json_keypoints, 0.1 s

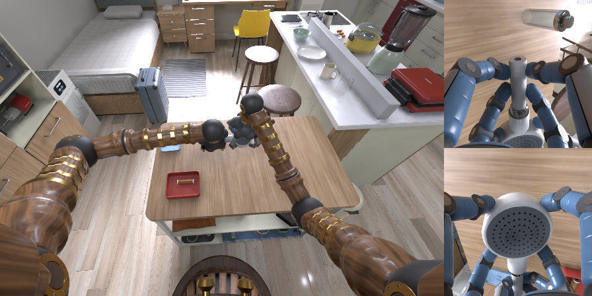R 718 -77 148, 27 3 -96, -75 64 -19, 87, tips 0 -54 178, 54 -1 178, 0 53 178, -53 -1 178. L 704 65 144, 55 6 -83, 52 75 41, 26, tips 0 25 176, 23 -2 176, 3 -21 176, -24 3 176. Base. Head 2 53. Camera 112 3 860, 60 2 -80, 3 -100 0
{"right": {"points": [684.8, -80.6, 263.1, 757.8, -110.9, 158.1, 677.8, -43.0, 137.4], "thumb": [0.0, -53.6, 177.8], "index": [53.6, -0.7, 177.8], "middle": [0.0, 52.9, 177.7], "ring": [-52.9, -0.6, 177.7]}, "left": {"points": [637.6, 57.7, 243.5, 715.9, 82.7, 153.1, 691.6, 48.0, 134.2], "thumb": [0.0, 24.9, 176.1], "index": [22.5, -2.1, 176.3], "middle": [2.5, -21.1, 175.9], "ring": [-23.7, 2.5, 175.7]}, "base": [0.0, 0.0, 0.000], "head": [0.030, 0.919]}

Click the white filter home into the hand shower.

{"right": {"points": [684.7, -80.6, 263.5, 752.1, -106.0, 157.0, 683.1, -47.6, 139.3], "thumb": [0.0, -27.6, 168.2], "index": [15.8, 1.0, 162.8], "middle": [1.4, 15.0, 161.8], "ring": [-14.9, -0.7, 161.7]}, "left": {"points": [637.9, 50.0, 243.5, 712.3, 69.3, 150.1, 695.9, 45.9, 137.4], "thumb": [2.0, 6.5, 165.1], "index": [-5.3, 12.9, 157.4], "middle": [-13.5, 3.7, 159.3], "ring": [2.7, -13.5, 158.7]}, "base": [0.1, 0.0, 0.000], "head": [0.031, 0.916]}
